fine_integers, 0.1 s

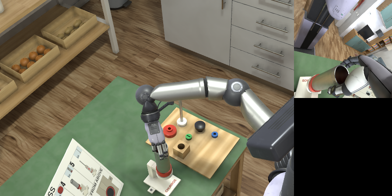R 504 -117 231, -1 0 -100, -61 79 1, 59, tips 13 3 105, 20 75 105, 5 75 105, -8 33 55. Base. Camera 52 589 1401, 38 -56 -73, -89 -44 -12
50397,-11741,23149,10141,-29652,-86,5904,1311,336,10479,2046,7509,10525,477,7490,10544,-809,3349,5507,0,0,0

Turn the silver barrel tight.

50462,-11654,23065,10783,-29419,-103,5404,1211,736,10479,1946,7009,10525,577,6990,10544,-811,3348,5517,5,8,0
